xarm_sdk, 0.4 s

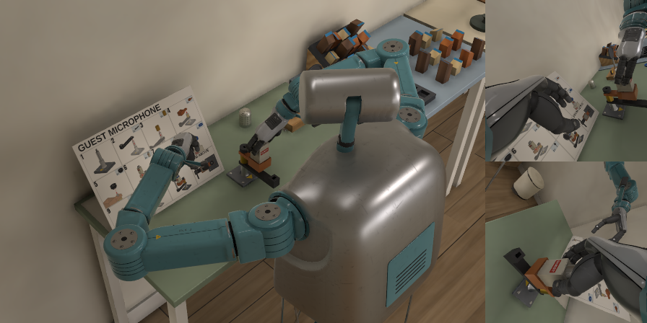R 456 -109 169, 40 -1 -92, 2 100 -1, 35, tips 15 21 124, 24 71 125, 6 71 125. L 507 98 222, 9 -45 -89, -75 56 -36, 37, tips 15 -20 125, 24 -73 125, 6 -73 125. Base. Camera -507 873 1379, 53 -50 -68, -69 -72 0
right.set_servo_cartesian([456.4, -108.6, 168.6, -179.7, 23.7, 178.9])
right.set_gripper_position(306)
right.move_thumb(14.9, 21.1, 124.3)
right.move_index(24.1, 70.6, 125.2)
right.move_middle(6.5, 70.8, 125.4)
left.set_servo_cartesian([506.8, 98.4, 222.3, -158.1, -16.4, -133.0])
left.set_gripper_position(330)
left.move_thumb(14.6, -20.4, 124.7)
left.move_index(23.6, -72.8, 125.4)
left.move_middle(6.1, -72.6, 124.8)
base.move(0.0, 0.0, 0.0)

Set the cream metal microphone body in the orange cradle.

right.set_servo_cartesian([456.6, -108.6, 168.5, -179.6, 23.7, 179.0])
right.set_gripper_position(350)
right.move_thumb(15.0, 18.1, 124.4)
right.move_index(24.3, 74.1, 125.1)
right.move_middle(6.7, 73.8, 125.5)
left.set_servo_cartesian([506.8, 98.4, 222.5, -158.1, -16.4, -133.0])
left.set_gripper_position(325)
left.move_thumb(14.7, -20.4, 124.8)
left.move_index(23.4, -72.1, 125.3)
left.move_middle(6.1, -73.0, 124.8)
